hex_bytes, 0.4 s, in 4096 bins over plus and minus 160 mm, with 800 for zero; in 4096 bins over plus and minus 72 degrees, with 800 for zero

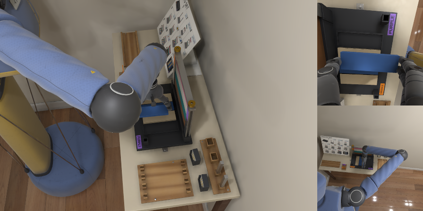R -35 1112 774, -1 100 0, -99 -1 -14, 152, tips 0 -90 177, 15 87 179, -15 86 178. Base. Camera 2066, 0 81 58, 100 0 0

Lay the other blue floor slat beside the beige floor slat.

A6C6AE9FC800800800158800800800800800800800800800800800800
